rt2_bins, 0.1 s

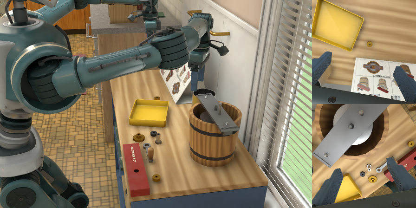R 553 -147 292, 0 0 -100, -74 -67 0, 78. L 582 284 291, 0 0 -100, 39 92 0, 110. Base. Camera -84 -1070 786, 41 79 -46, 89 -45 1

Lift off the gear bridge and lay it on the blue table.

0 131 126 127 128 128 114 74 128 128 128 128 128 128 1 128 128 128
